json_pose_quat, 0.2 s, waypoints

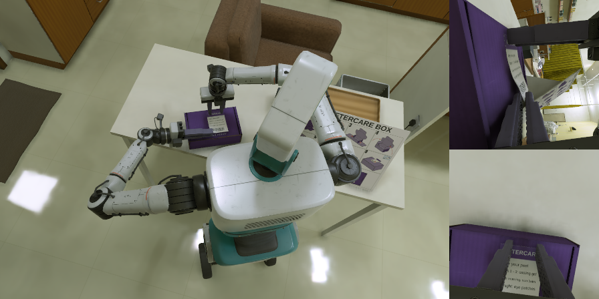R 488 62 89, 10 0 -100, -1 -100 0, 39. L 384 105 92, 3 -98 -17, 0 -17 98, 7. Base. Camera -212 207 1165, 42 -12 -90, -18 -98 5
{"right": {"position": [0.488, 0.062, 0.089], "rotation": [0.001, -0.999, 0.005, -0.050], "gripper": 0.039}, "left": {"position": [0.384, 0.105, 0.092], "rotation": [0.643, 0.766, 0.009, 0.010], "gripper": 0.007}, "base": [0.000, 0.000, 0.000]}

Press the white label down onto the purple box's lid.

{"right": {"position": [0.488, 0.062, 0.094], "rotation": [0.002, -0.999, 0.004, -0.046]}, "left": {"position": [0.387, 0.125, 0.102], "rotation": [0.641, 0.768, 0.012, 0.009], "gripper": 0.008}, "base": [0.000, 0.000, -0.001]}
